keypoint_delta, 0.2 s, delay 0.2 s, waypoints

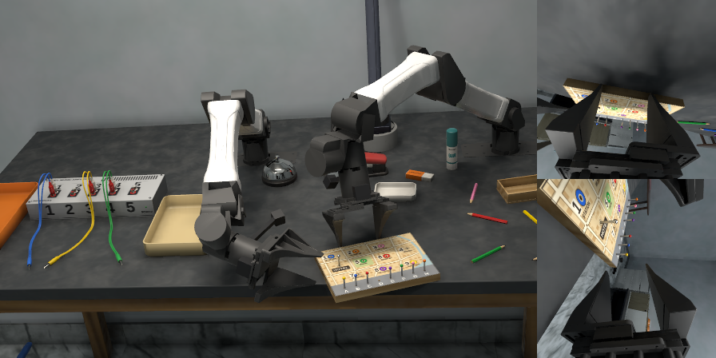R -6 823 1195, 87 27 -42, 30 -96 0, 60. L 88 856 1329, 7 91 -40, 98 1 21, 75. Camera 1675, -5 47 88, 99 11 0

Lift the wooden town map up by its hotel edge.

R500498499502497499501497502 L506501485503497497503498496
